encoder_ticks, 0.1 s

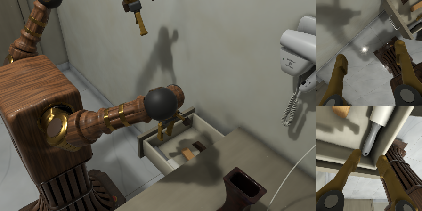R joints 129 41 34 108 -60 -62 126, 413 -267 144, -16 2 -99, -98 -11 15, 35. L joints 149 -1 40 57 -22 -82 9, 522 36 490, 23 -10 -97, -42 -91 0, 100. Torso joints 205. Camera -115 -892 996, 47 60 -65, 79 -62 0
3515,2513,2431,3281,1367,1347,3479,35,3746,2034,2504,2702,1803,1119,2149,100,205

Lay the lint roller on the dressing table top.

3550,2589,2393,3321,1339,1389,3514,35,3746,2034,2504,2701,1803,1118,2148,100,204
